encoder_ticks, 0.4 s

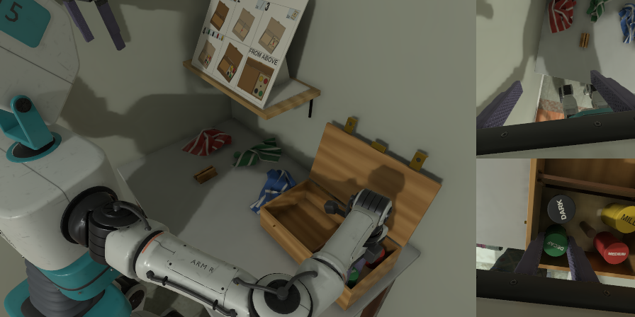R joints 67 86 -73 81 -90 84 -75, 382 -597 66, 0 0 -100, 94 -34 0, 41. L joints 158 24 -117 70 138 -110 41, 404 180 528, 17 0 -98, 0 -100 0, 128. Torso joints 322. Base. Camera -99 -637 818, 61 46 -64, 57 -82 -5
2815,3032,1212,2974,1019,3003,1189,41,3849,2326,718,2846,3620,800,2518,128,322,0,0,2048

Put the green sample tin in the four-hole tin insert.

2812,3031,1211,2973,1019,2999,1189,56,3849,2326,718,2846,3620,799,2518,128,322,0,0,2048
